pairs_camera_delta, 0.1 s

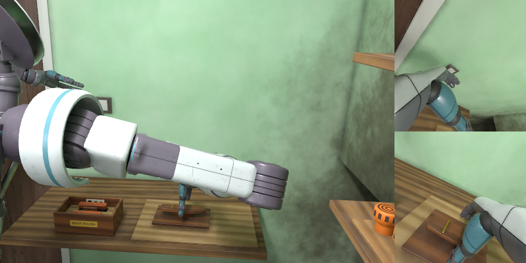R -61 312 1471, -18 93 32, 8 -31 95, 116, tips 22 -10 153, 30 125 155, 6 128 154. L -538 -209 1503, 97 23 5, 6 -6 -100, 119, tips 21 13 152, 30 -130 154, 6 -130 154. Camera 811, 3 -96 -29

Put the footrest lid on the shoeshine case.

R: position x=+0 y=+8 z=+2 rotation rx=+0.4 ry=+0.1 rz=-0.3 grip=-18 thumb thumb_x=+0 thumb_y=+11 thumb_z=+0 index index_x=+0 index_y=-10 index_z=+0 middle middle_x=+0 middle_y=-11 middle_z=+0 | L: position x=+0 y=+0 z=+0
